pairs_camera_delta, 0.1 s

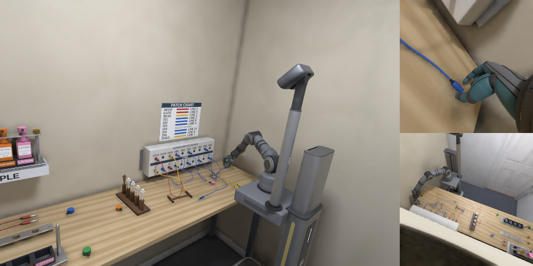R 229 280 1949, -7 95 31, -74 -26 62, 16, tips 12 19 105, 13 59 105, 5 36 62. Base. Camera 777, 11 -96 -26

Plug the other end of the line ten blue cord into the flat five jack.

position x=-4 y=+12 z=-1 grip=+1 thumb thumb_x=+0 thumb_y=+0 thumb_z=+0 index index_x=+0 index_y=+0 index_z=+0 middle middle_x=+0 middle_y=+0 middle_z=+0 | base forward=+0 left=+0 turn_left=+0.0
